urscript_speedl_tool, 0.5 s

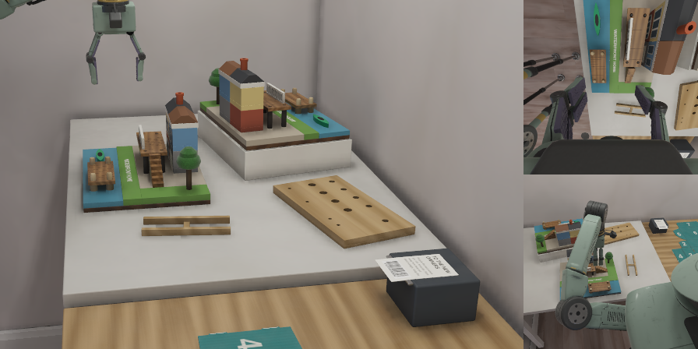R -296 393 1606, 0 100 0, 98 0 22, 80. Base. Camera 645, 1 36 93, 100 -2 0

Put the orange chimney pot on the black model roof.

halt
